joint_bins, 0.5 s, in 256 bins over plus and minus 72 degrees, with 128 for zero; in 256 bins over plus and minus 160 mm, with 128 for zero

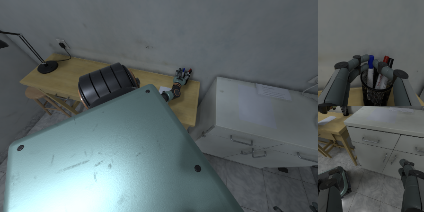R joints -1 46 89 96 -67 13, 496 -328 147, 37 70 -61, 90 -44 4, 126, tips 0 -75 146, 12 74 147, -12 74 147. L joints 2 21 69 83 35 33, 580 546 123, 79 61 1, 61 -79 -1, 6, tips 0 12 145, 12 -11 146, -12 -12 146. Torso joints 746. Camera 85 57 741, 25 44 -86, 87 -50 0

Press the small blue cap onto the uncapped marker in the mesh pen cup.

128 128 128 128 128 128 255 128 128 128 128 128 128 128 128 128 128 128 128 129 128 126 0 128 131 130 128 125 129 128 125 129 128
